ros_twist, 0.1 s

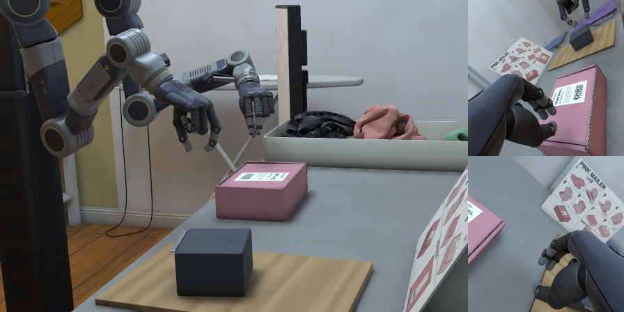R 470 -228 952, 8 1 -100, 100 4 8, 27, tips 15 26 124, 24 68 126, 7 67 125, -10 41 66, -21 39 59. L 480 113 917, 20 -35 -92, -47 79 -40, 7, tips 15 -34 124, 24 -56 126, 6 -58 126, -10 -40 66, -21 -39 60. Base. Camera 973 -1471 1225, -32 92 -22, 95 32 -4

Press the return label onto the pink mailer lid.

right_twist: {linear: {x: 0.000, y: 0.000, z: 0.000}, angular: {x: 0.00, y: 0.00, z: 0.00}}
right_gripper: {position: 0.027}
right_thumb: {thumb_x: 0.000, thumb_y: 0.000, thumb_z: 0.000}
right_index: {index_x: 0.000, index_y: 0.000, index_z: 0.000}
right_middle: {middle_x: 0.000, middle_y: 0.000, middle_z: 0.000}
right_ring: {ring_x: 0.000, ring_y: 0.000, ring_z: 0.000}
right_little: {little_x: 0.000, little_y: 0.000, little_z: 0.000}
left_twist: {linear: {x: 0.012, y: -0.193, z: -0.041}, angular: {x: -0.15, y: -0.08, z: -0.28}}
left_gripper: {position: 0.000}
left_thumb: {thumb_x: 0.000, thumb_y: -0.017, thumb_z: -0.001}
left_index: {index_x: 0.000, index_y: 0.018, index_z: 0.002}
left_middle: {middle_x: -0.001, middle_y: 0.019, middle_z: 0.002}
left_ring: {ring_x: 0.000, ring_y: 0.000, ring_z: 0.000}
left_little: {little_x: 0.000, little_y: 0.000, little_z: 0.000}
cmd_vel: {linear: {x: 0.000, y: 0.000}, angular: {z: 0.00}}
